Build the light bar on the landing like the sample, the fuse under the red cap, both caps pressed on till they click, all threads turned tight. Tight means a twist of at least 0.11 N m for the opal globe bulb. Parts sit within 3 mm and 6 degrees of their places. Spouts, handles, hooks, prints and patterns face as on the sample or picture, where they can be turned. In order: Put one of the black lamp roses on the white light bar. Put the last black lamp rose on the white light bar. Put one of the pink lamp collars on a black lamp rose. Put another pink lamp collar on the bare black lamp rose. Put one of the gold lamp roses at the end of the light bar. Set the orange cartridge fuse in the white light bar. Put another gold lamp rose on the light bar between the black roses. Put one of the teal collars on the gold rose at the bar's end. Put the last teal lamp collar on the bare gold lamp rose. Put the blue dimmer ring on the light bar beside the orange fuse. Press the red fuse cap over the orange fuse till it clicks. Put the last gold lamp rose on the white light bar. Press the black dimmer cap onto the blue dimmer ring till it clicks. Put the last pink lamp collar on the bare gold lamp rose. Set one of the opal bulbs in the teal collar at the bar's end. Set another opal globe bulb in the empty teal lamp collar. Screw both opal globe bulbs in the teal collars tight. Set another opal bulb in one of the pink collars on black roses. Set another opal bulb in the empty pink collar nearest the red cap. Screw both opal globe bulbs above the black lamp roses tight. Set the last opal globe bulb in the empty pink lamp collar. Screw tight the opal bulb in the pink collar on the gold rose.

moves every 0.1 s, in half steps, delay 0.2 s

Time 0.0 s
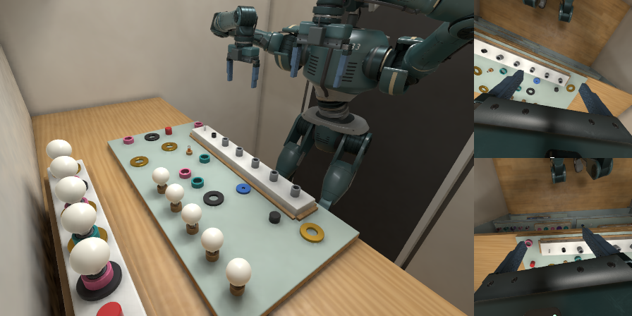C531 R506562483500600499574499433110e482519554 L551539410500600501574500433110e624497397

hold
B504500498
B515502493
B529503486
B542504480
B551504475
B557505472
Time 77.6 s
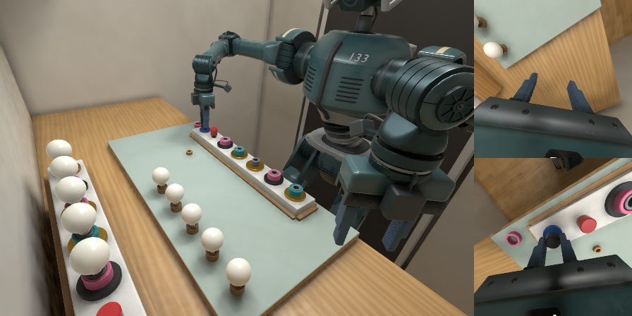C531 R473599465499600500537500407026e492536538 L551572310501600501600499490060e624518319

R500510500
R500512500
R500516500
R500520500
R500522500
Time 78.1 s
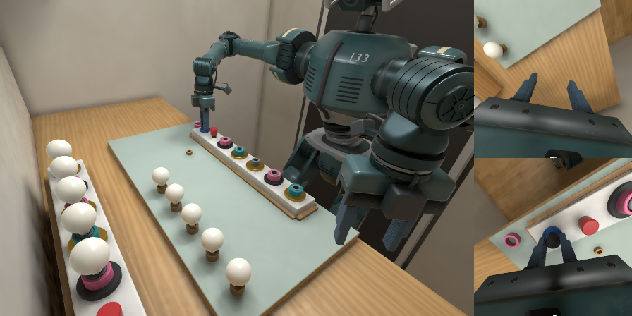C531 R473600465499600500537500407026e491536538 L551572310501600501600499490060e624518319

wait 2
R500518500
R500512500
R500508500
R500504500
R500500500
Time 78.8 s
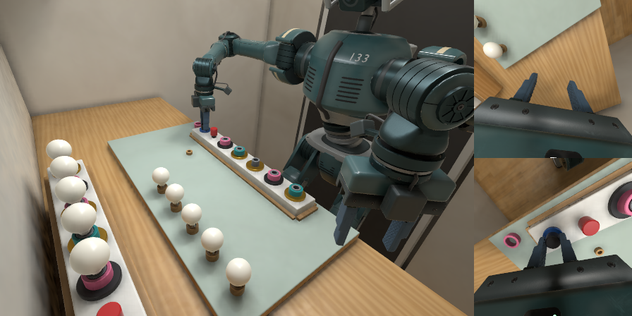C531 R473601466499600500537500407026e491536538 L551572310501600501600499490060e624518319

R500498500
hold
R499496498
hold
hold
R500500500
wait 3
R500500500500500500510
hold
hold
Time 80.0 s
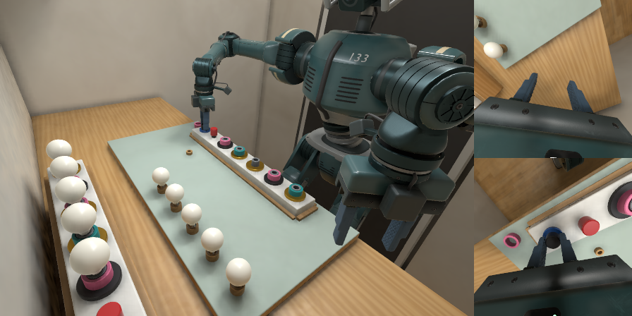C531 R473601466499600500537500407026e491536538 L551572310501600501600499490060e624518319

hold
R500494500 L496502501500498500500
R500480500499500498500 L484506501501490502500
R496466508 L463512503501480502500
R486454530 L439520507500474500500
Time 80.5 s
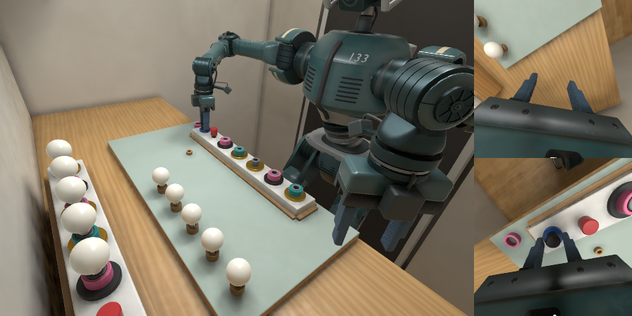C531 R473600466500600500537500407036e491536538 L550572310501600501600499492060e624518319

R477460553500498500514 L421528510500472500500
R467490575 L411532512500470500500
R464524583 L405534511500468500500
R468546577 L402536510498468501500
R477552558 L406536509499468503500
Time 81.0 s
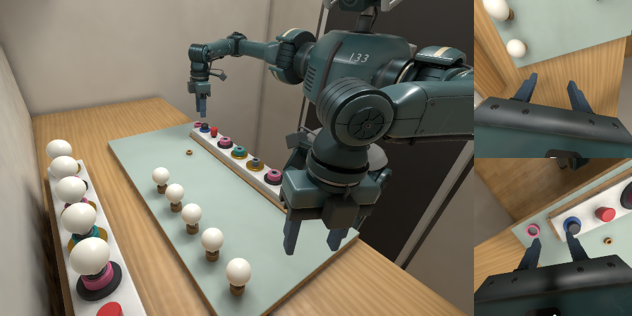C531 R467593479500600499538499408050e499537545 L531579312501600501598499518060e607518319

R489544531 L416538508499470503500
R497530511 L431538507500472500500
L455532504500476500500
L477522501499482503500
R500500500 L494510500499490503500
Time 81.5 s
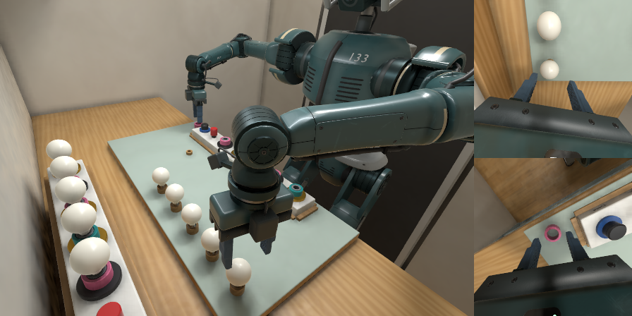C531 R463603489500600499538499408050e506539550 L508589315501600501589498545060e582524326

R500500500
hold
hold
R502508499
R504518499
R504526499
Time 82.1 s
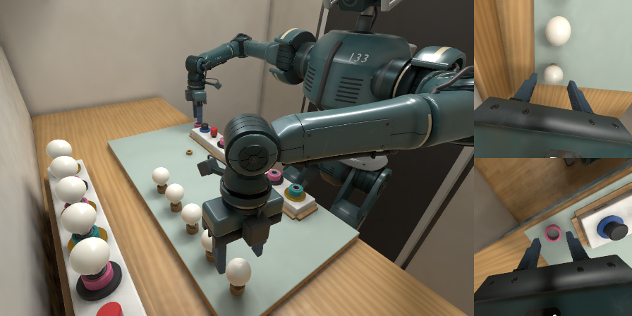C531 R463603489500600499538499408050e506539550 L507591315500600501586499551060e580526327

R502528499
R500522500
R500514500
R500506500
hold
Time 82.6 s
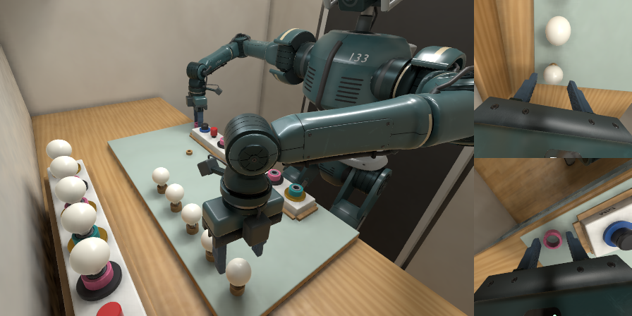C531 R463610489500600499538500408050e506538550 L507591315500600501586500551060e580526327

R500500500500500500460
R500500500500500500460
R500500500500500500460
R500500500500500500460
R500500500500500500490
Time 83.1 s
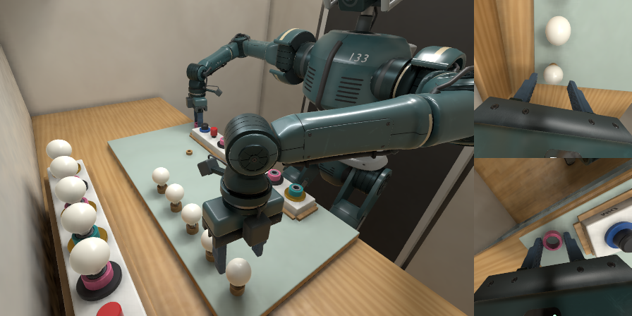C531 R463610489500600499538499408037e505538550 L507591315500600501586500551060e580526327

R500500500500500500490
R500498500500500500490
R500486500
R502470499e507506502
R507448489e503508501 Le496496501
R517434474
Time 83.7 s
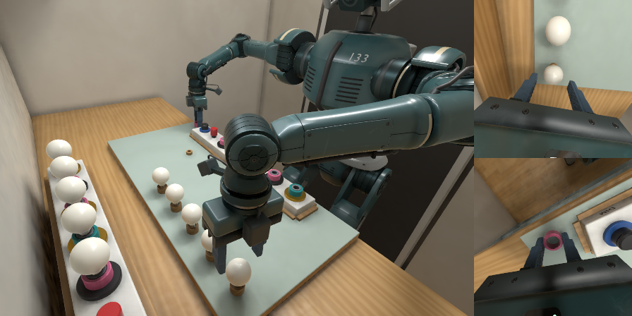C531 R463608489500600499538499408035e506538550 L507591315500600501586500551060e580526327

R531438452
R543452432
R550466421
R555478417
R557484417
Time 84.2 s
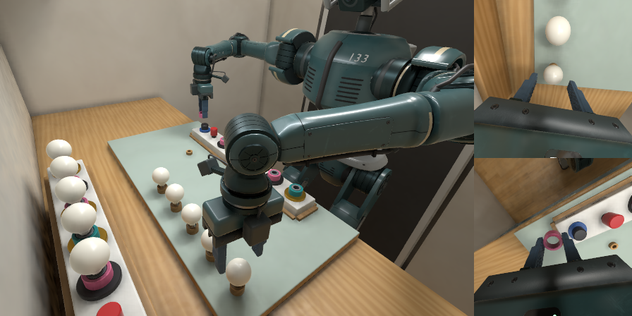C531 R471593477500600500538500408035e502538547 L507591315500600501586500551060e580525327

R557486417
R555488417e438478425
R555488415e439472414
R557488415e443468407
R555488417e451476398
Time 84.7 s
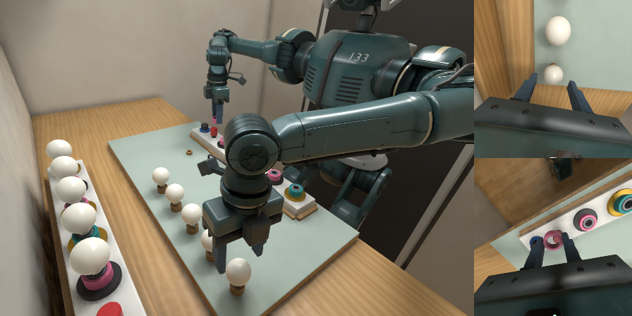C531 R487589454500600500538500408035e486534532 L507591315500600501586500551060e580525327

R555486417e458476394
R555488415
R557488415
R557490415
R555496417
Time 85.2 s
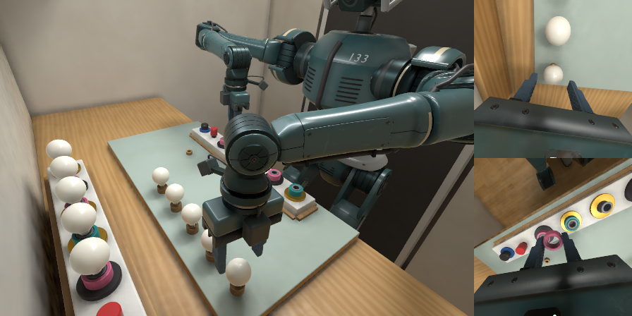C531 R502586431500600500538500408035e473526503 L507591315500600501586500551060e580525327

R554506420e505490389
R546526428e511498402
R537542444e512514420
R521544468
R507536489
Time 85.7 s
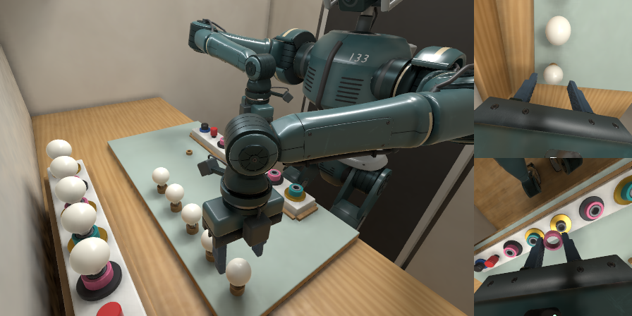C531 R517588409500600500538500408035e472524471 L507592315500600501586500551060e580525327

R502520499
hold
hold
hold
R497502499
R497504499501500502500
